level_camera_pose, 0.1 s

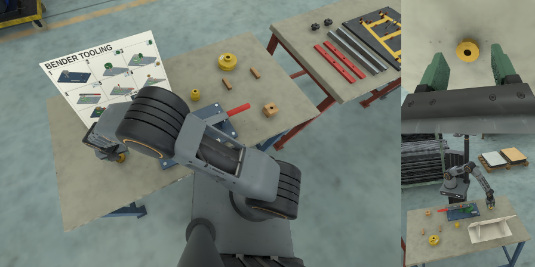R -337 684 219, -15 99 4, 91 12 40, 64. Base. Head 3 66. Camera 1591, 0 91 41, 100 0 0
R416671305485599504591512540064 B500500500 E500500

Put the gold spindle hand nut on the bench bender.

R416671305486599504591511539064
